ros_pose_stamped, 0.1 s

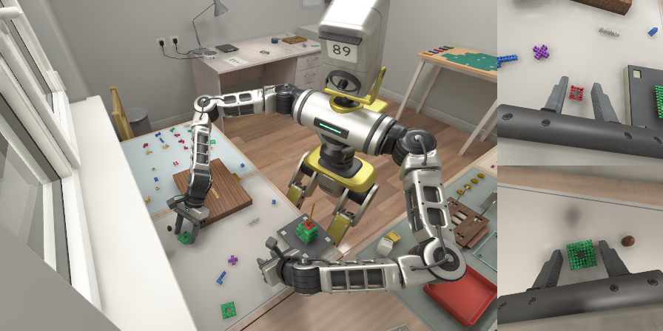R 570 -219 19, 52 9 -85, 17 -98 0, 58. L 451 49 47, -19 -68 -71, -96 27 0, 37. Base. Camera 763 273 759, -54 -52 -66, -69 72 0
right_pose: {position: {x: 0.5699, y: -0.2186, z: 0.0192}, orientation: {x: -0.958, y: -0.085, z: -0.272, w: 0.023}}
right_gripper: {position: 0.0580}
left_pose: {position: {x: 0.4512, y: 0.0486, z: 0.0473}, orientation: {x: 0.559, y: -0.736, z: 0.231, w: 0.304}}
left_gripper: {position: 0.0375}
base: {forward: 0.0000, left: 0.0000, turn_left: 0.000}

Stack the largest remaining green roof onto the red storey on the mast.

right_pose: {position: {x: 0.5701, y: -0.2186, z: 0.0169}, orientation: {x: -0.958, y: -0.084, z: -0.273, w: 0.024}}
